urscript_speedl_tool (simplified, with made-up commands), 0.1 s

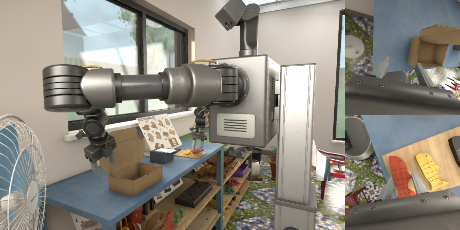R 168 401 1588, -17 95 -24, -81 0 59, 47. L -271 286 881, -2 89 45, 56 -36 75, 69. Base. Camera 447, 0 10 100, 100 1 0

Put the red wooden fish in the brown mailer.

right: speedl(in_tool([0.157, -0.008, -0.161, -0.19, 0.00, 0.60]), a=5)
right: rq_move(178)
left: speedl(in_tool([0.000, 0.000, 0.000, 0.00, 0.00, 0.00]), a=5)
left: rq_move(94)
set_base([0.000, 0.000, 0.00])
